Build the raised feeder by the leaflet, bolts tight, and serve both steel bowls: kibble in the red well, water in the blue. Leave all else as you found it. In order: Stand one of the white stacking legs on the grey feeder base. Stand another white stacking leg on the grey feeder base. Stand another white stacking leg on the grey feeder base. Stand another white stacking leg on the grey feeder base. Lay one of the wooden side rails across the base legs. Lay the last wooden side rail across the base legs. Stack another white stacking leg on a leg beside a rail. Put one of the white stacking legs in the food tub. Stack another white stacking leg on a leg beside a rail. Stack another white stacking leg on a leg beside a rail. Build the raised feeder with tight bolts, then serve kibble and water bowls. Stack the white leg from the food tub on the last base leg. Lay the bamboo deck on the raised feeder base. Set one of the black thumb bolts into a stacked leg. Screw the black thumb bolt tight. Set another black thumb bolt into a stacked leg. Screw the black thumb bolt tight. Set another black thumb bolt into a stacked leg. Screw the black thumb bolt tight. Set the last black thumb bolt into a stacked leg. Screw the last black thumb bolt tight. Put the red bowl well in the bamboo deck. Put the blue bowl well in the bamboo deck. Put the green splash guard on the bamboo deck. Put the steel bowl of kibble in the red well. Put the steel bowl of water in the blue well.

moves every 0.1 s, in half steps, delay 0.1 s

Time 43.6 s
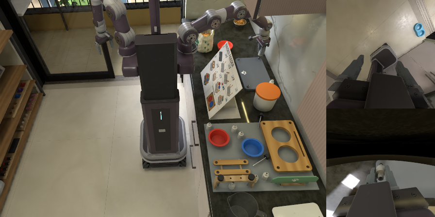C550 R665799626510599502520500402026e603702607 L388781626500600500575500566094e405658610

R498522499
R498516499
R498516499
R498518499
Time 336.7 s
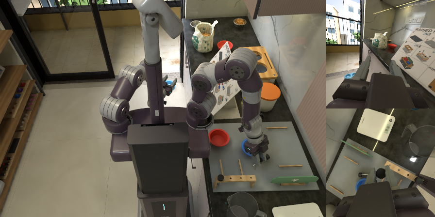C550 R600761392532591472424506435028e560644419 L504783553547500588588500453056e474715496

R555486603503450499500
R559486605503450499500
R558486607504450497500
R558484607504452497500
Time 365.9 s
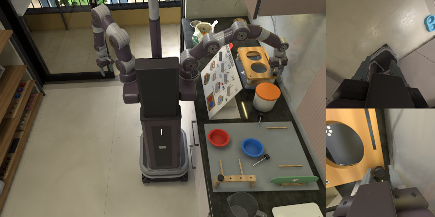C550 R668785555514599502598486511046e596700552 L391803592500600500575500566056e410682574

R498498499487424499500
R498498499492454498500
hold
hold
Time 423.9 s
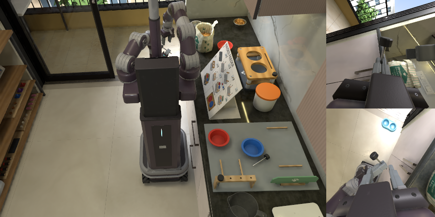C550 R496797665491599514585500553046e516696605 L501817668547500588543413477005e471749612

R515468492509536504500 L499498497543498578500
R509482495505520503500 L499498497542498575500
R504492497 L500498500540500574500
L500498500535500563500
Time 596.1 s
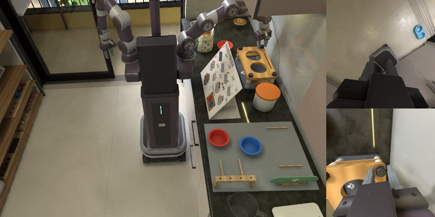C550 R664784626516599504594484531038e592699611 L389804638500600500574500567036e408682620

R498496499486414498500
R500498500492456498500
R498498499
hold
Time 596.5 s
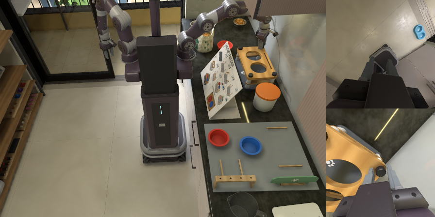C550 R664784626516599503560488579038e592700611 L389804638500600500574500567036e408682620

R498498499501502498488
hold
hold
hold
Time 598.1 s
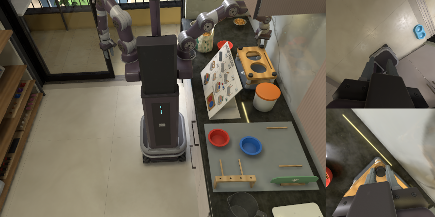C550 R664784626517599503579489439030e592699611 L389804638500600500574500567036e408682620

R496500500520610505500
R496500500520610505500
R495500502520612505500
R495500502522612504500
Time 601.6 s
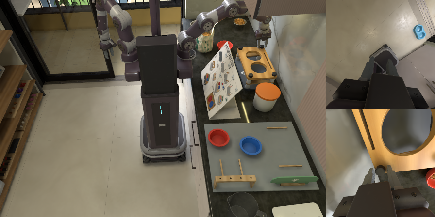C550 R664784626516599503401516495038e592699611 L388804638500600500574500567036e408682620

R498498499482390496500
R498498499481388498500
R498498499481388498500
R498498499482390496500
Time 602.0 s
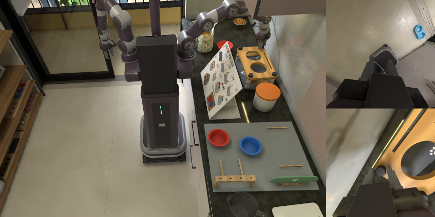C550 R664784626516599504438513423038e592699611 L388804638500600500574500567036e408682620

R498498499480390495500
R498498499480388495500
R498498499481388498500
R498498499481390498500
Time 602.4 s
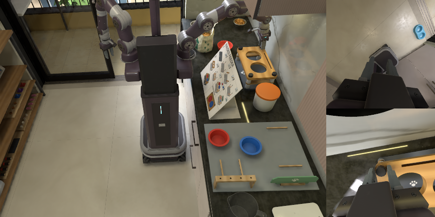C550 R664784626516599504514501401038e592699611 L388804638500600500574500567036e408682620

R498498499482388496500
R497496501480388495500
R498496499480390495500
R498498499481390498500
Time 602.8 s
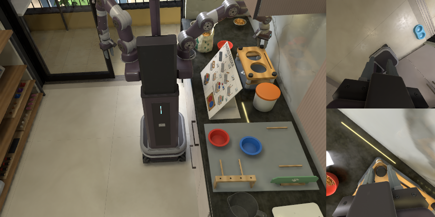C550 R664784626516599504582489443038e592699611 L389804638500600500574500567036e408682620

R498498499481388498500
R498498499482388496500
R498498499480388495500
R498498499480390495500
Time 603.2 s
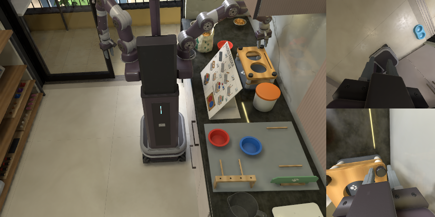C550 R664784626515599504596484523038e592700611 L389804638500600500574500567036e408682620

R497496501484400497500
R498498499490438497500
R498498499
R498498499
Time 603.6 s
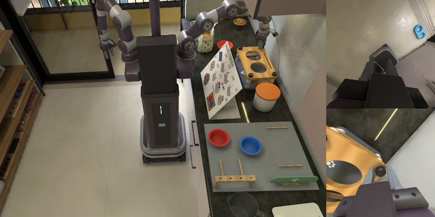C550 R664784626516599503560488579038e592699611 L388804638500600500574500567036e408682620

R498498499500500500489
R498498499
hold
hold
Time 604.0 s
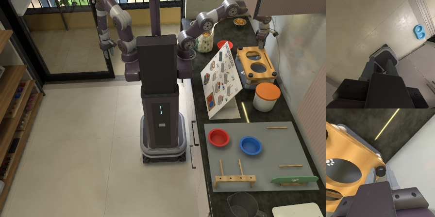C550 R664784626516599503559488580030e592699611 L388804638500600500574500567036e408682620

R498498499503512499500
R498498499508550502496
R498498499516590503500
R498498499519608502500
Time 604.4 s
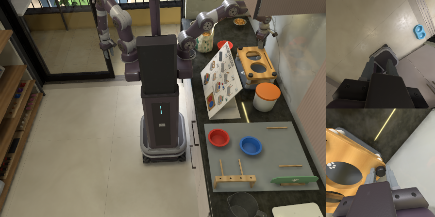C550 R664784626515599503570487570030e592700611 L389804638500600500574500567036e408682620

R498498499520610501500
R498498499520612501500
R498498499520612501500
R496498498519612502500
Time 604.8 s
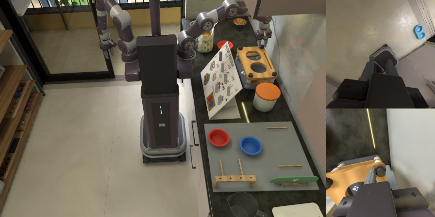C550 R664784626516599503599484496030e592700611 L389804638500600500574500567036e408682620

R496498500520610505500
R496498500520610505500
R496498500520612505500
R496500500520612505500
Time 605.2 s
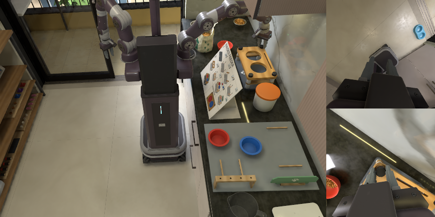C550 R664784626516599503564492424030e592699611 L389804638500600500574500567036e408682620

R496500500522612504500
R495500502521612503500
R495498502521610503500
R495498502522610504500
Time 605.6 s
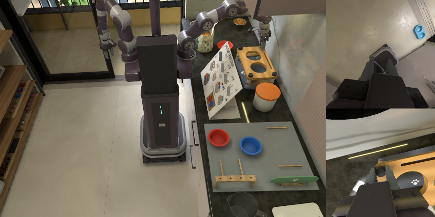C550 R664784626516599502487504401029e592700611 L389804638500600500574500567036e408682620

R496498503522604504500
R496498503517580501500
R496498503511552501500
R496498503509538500500
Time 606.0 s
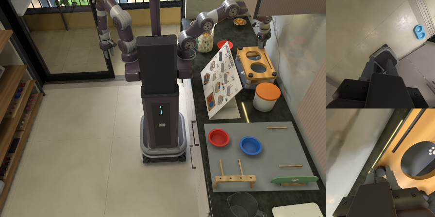C550 R664784626515599503425513435030e592700611 L389804638500600500574500567036e408682620

R496498503509536500500
R496498503509536500500
R496498503509544500500
R496498503513570500500
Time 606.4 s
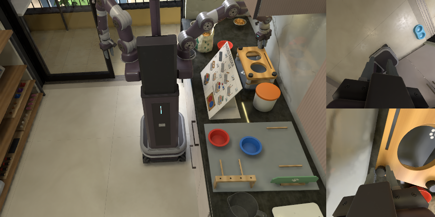C550 R664784626515599503410515459030e593700611 L389804638500600500574500567036e408682620

R496498503517596502500
R496498503519608502500
R496498503519600502500
R496498503513562502500
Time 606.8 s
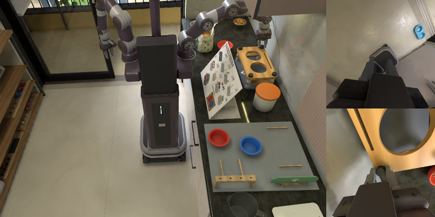C550 R664784626516599503404515522030e592700611 L388804638500600500574500567036e408682620

hold
hold
R496498503500500500510
R496498503500500500508
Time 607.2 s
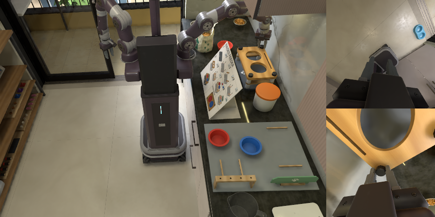C550 R664784626516599503413513548030e592700611 L389804638500600500574500567036e408682620

R497498501500498500500
R498498499496470500500
R498498499487428498500
R498498499484398497500
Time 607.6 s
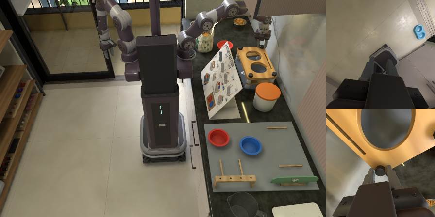C550 R664785626516599503410513541038e592700611 L388804638500600500574500567036e408682620

R498496499482390496500
R498496499482388496500
R498498499481388498500
R498498499481388498500
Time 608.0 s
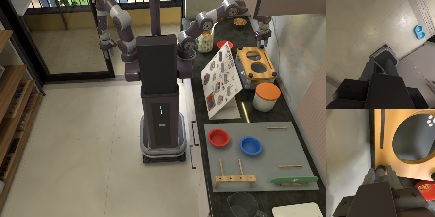C550 R664784626516599504408516465038e592700611 L388804638500600500574500567036e408682620

R500498500482390496500
R498498499482388496500
R498498499480388495500
R498496499480390495500
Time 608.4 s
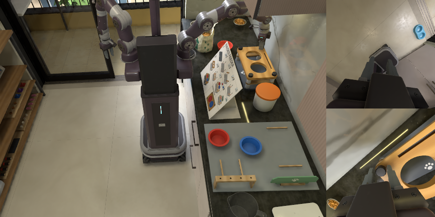C550 R664785626516599504464509407038e592700610 L389804638500600500574500567036e408682620

R497496501481390498500
R497498501481390498500
R498498499482388496500
R498498499480388495500
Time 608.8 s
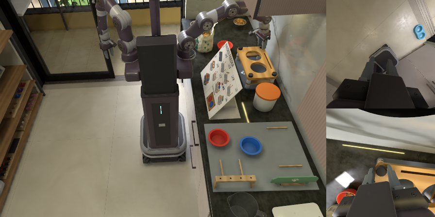C550 R664784626516599504543497410038e592700611 L388804638500600500574500567036e408682620

R498498499480390495500
R498498499481390498500
R498496499481388498500
R498496499482388496500
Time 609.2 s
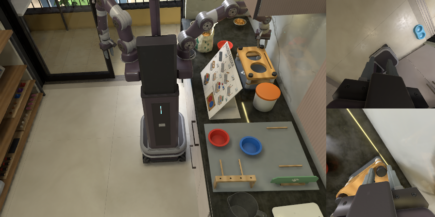C550 R664784626515599504595486471038e592700611 L388804638500600500574500567036e408682620

R498498499480390495500
R498498499480390495500
R498498499482390496500
R498498499486416498500
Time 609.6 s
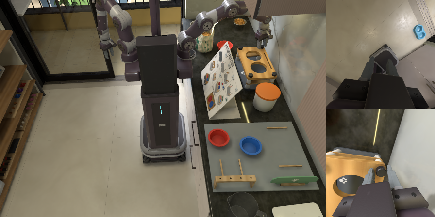C550 R664784626516599503585485551038e592700611 L388804638500600500574500567036e408682620

R498498499494460499500
hold
R498498499501500498488
hold
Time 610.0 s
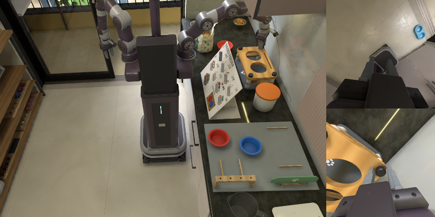C550 R664784626515599504559488580038e592700611 L389804638500600500574500567036e408682620

hold
R498496499504528500500
R498496499513572502500
R498496499519602502500
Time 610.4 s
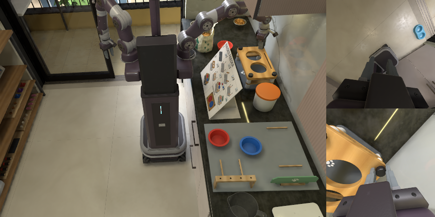C550 R664785626516599503565487575030e592700611 L389804638500600500574500567036e408682620

R498498499521610503500
R498498499519612502500
R498498499519612502500
R498498499519612502500
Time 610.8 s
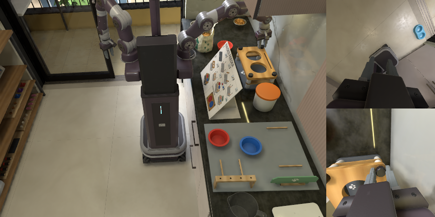C550 R664784626515599503599484506030e592700611 L388804638500600500574500567036e408682620

R496498500521612503500
R496498500521610503500
R496498500520610505500
R496498500520612505500
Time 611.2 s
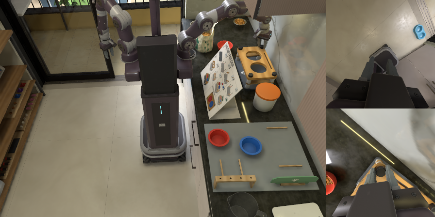C550 R664784626517599503571490430030e592700611 L389804638500600500574500567036e408682620

R496500500520612505500
R496500500521612503500
R495500502522610504500
R495500502522610504500
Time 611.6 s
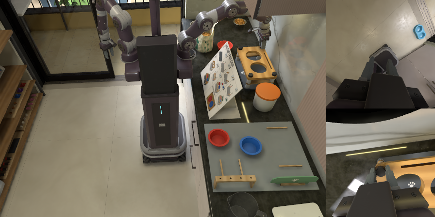C550 R664784626516599502497503400029e592700611 L389804638500600500574500567036e408682620

R495500502522612504500
R496500503521612503500
R496500503521610503500
R496500503521610501500
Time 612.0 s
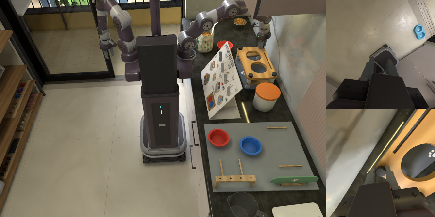C550 R664784626516599502425513435030e592700611 L389804638500600500574500567036e408682620

R496500503521612501500
R496500503521612501500
R496500503521610501500
R496500503514582502500
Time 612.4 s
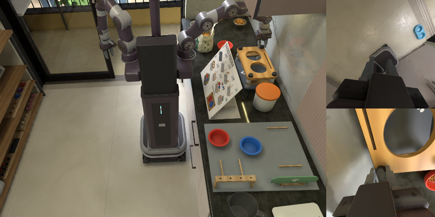C550 R664784626516599503402515512030e592700611 L388804638500600500574500567036e408682620

R496500503508540502500
hold
hold
R496500503499500502510
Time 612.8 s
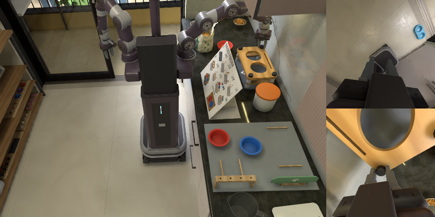C550 R664784626516599504413513548030e592700610 L388804638500600500574500567036e408682620

R496500503499500502509
R499498502
hold
R498498499498488499500
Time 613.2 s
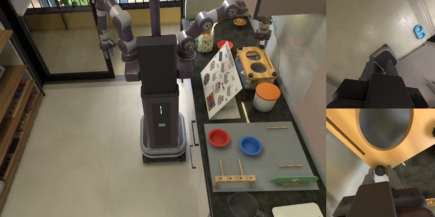C550 R664785626516599503413512548039e592700611 L388804638500600500574500567036e408682620

R498498499492450498500
R498498499486410498500
R498498499482392496500e503492499 Le501500498
R498498499482388496500
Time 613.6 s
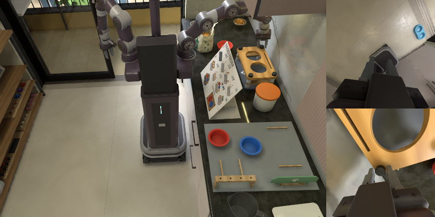C550 R664785626516599503402515516039e592700611 L388804638500600500574500567036e408682620

R498498499482388496500
R496498498481388498500
R498496499481390498500
R498498499482390496500
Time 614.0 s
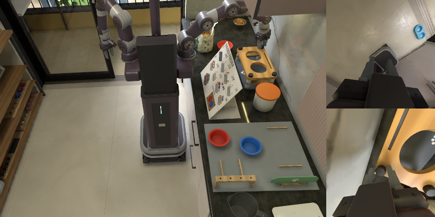C550 R664785626516599504423515437039e592699611 L388804638500600500574500567036e408682620

R498498499482388496500
R498498499480388495500
R498496499479390497500
R498496499481390498500
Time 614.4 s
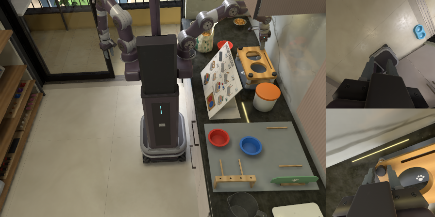C550 R664785626516599504494505400039e592699611 L389804638500600500574500567036e408682620

R498498499481390498500
R498498499482388496500
R497498501482388496500
R498496499480390495500
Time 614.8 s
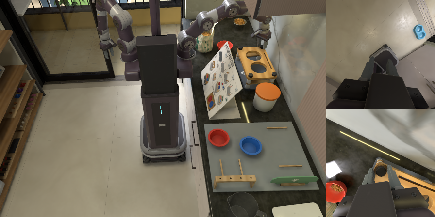C550 R664785626516599504569492428039e593699611 L389804638500600500574500567036e408682620

R498498499480390495500
R498498499482388496500
R498498499481388498500
R498496499480390495500
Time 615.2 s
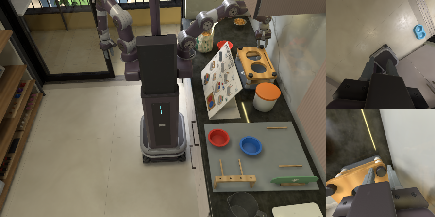C550 R664785626516599504599484502039e592699611 L388804638500600500574500567036e408682620

R498496499480390495500
R498498499484400497500
R498498499490438497500
hold
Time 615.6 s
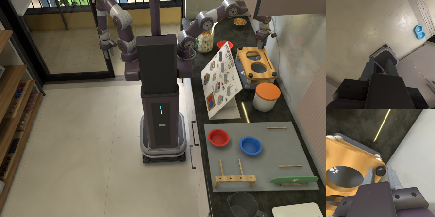C550 R664784626516599504567487573039e592699611 L388804638500600500574500567036e408682620

hold
R497498501500500500488
hold
hold
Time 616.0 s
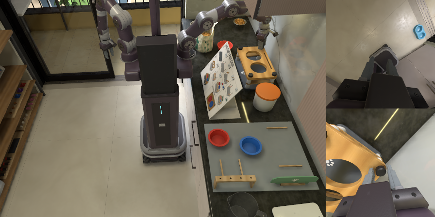C550 R664784626516599504559487580034e592699611 L388804638500600500574500567036e408682620

hold
R500498500502512501500
R500498500508550502496
R500498500516590503500
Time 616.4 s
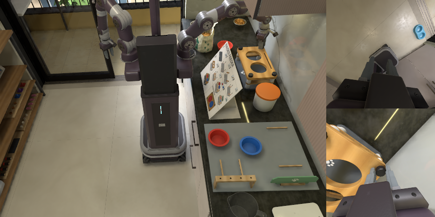C550 R664784626516599503562487578030e592699611 L388804638500600500574500567036e408682620

R498498499520608501500
R498498499520610501500
R498500499519610502500
R498500499519612502500
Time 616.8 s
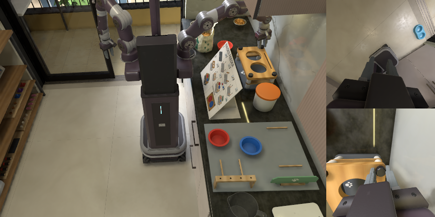C550 R664784626516599503597484516030e592700611 L389804638500600500574500567036e408682620

R498500499521612503500
R496500500521610503500
R496500500520610505500
R496500500520612505500
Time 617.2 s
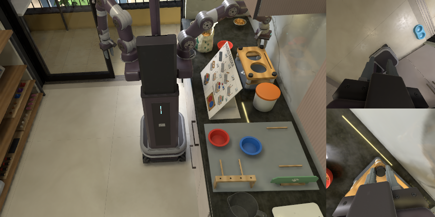C550 R664784626517598503578489438030e592699611 L388804638500600500574500567036e408682620

R496500500522612506500
R496500500522610506500
R496500500520612505500
R495500502521612503500
